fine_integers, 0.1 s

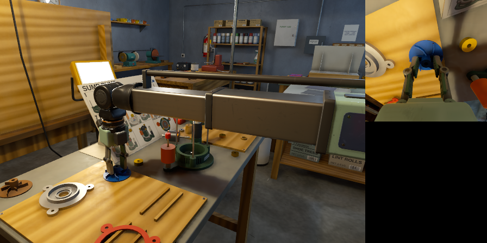R 885 27 30, 0 0 -100, -25 -97 0, 34. Base. Camera 372 487 406, 49 -81 -32, -86 -52 2
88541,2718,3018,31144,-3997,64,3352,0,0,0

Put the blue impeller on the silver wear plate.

88546,2715,3003,31143,-3996,58,50,2,-1,-1
